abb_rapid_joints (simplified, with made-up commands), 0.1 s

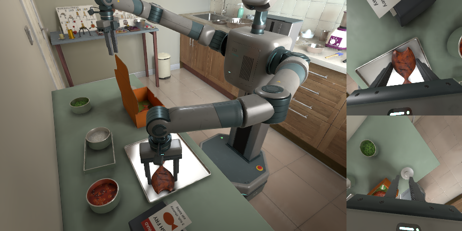R joints 118 45 -99 66 -77 107 -105, 677 -438 1114, 0 0 -100, -81 -59 0, 34. L joints 95 26 -99 53 -83 87 -87, 789 269 877, 0 0 -100, 91 -41 0, 81. Torso joints 608. Base. Camera 990 654 1477, -44 -67 -60, -84 55 0
T_ROB_R: MoveAbsJ [117.6,45.2,-99.5,65.7,-76.6,107.0,-105.1], v10, fine, tool0;
T_ROB_R: g_MoveTo 34.0;
T_ROB_L: MoveAbsJ [94.8,25.5,-98.9,53.3,-82.6,87.0,-87.3], v10, fine, tool0;
T_ROB_L: g_MoveTo 81.5;
Set_torso [608.0];
Set_base [0.0,0.0,0.0];

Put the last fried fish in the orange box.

T_ROB_L: MoveAbsJ [95.6,25.6,-98.7,53.7,-82.4,87.8,-86.9], v40, fine, tool0;
T_ROB_L: g_MoveTo 80.6;
